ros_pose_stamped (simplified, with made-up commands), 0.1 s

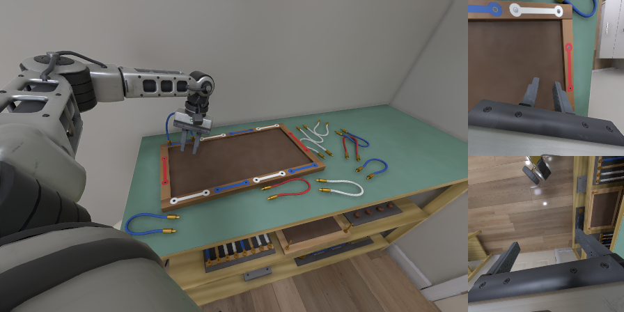R 300 -290 1054, 0 0 -100, 56 83 0, 110. L 394 437 932, -35 9 -93, -52 81 27, 29. Base. Head 35 41. Camera 108 49 1301, 61 44 -66, 58 -81 0
right_pose: {position: {x: 0.3003, y: -0.2899, z: 1.0539}, orientation: {x: -0.296, y: -0.955, z: 0.000, w: 0.000}}
right_gripper: {position: 0.1100}
left_pose: {position: {x: 0.3936, y: 0.4370, z: 0.9317}, orientation: {x: 0.290, y: -0.940, z: -0.095, w: 0.155}}
left_gripper: {position: 0.0285}
base: {forward: 0.0000, left: 0.0000, turn_left: 0.000}
head: {pan: 0.619, tilt: 0.722}

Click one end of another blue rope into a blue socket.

right_pose: {position: {x: 0.3003, y: -0.2899, z: 1.0538}, orientation: {x: -0.296, y: -0.955, z: 0.000, w: 0.000}}
left_pose: {position: {x: 0.3958, y: 0.4243, z: 0.9284}, orientation: {x: 0.247, y: -0.945, z: -0.053, w: 0.209}}
